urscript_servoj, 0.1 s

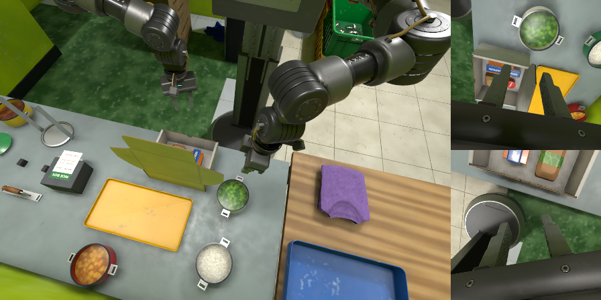R joints 91 33 -109 128 -71 -17 -29, 418 -197 219, 11 8 -99, 52 -85 -1, 42. L joints 95 11 -99 71 -74 12 -116, 609 77 294, 0 -19 -98, 100 5 -1, 40. Torso joints 882. Base. Camera 872 72 850, -45 -10 -89, -27 96 3
servoj([1.5932, 0.5844, -1.8964, 2.2389, -1.2346, -0.2916, -0.5058]) # right
rq_move(157) # right
servoj([1.6539, 0.1971, -1.7260, 1.2317, -1.2931, 0.2164, -2.0281]) # left
rq_move(162) # left
set_torso([0.882])
set_base([0.000, 0.000, 0.0000])

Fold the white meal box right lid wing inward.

servoj([1.6370, 0.6577, -1.8757, 2.1192, -1.2180, -0.1740, -0.8276]) # right
servoj([1.6631, 0.0662, -1.7960, 1.0405, -1.2270, 0.3058, -2.0654]) # left
set_torso([0.885])
set_base([0.000, 0.000, -0.0002])
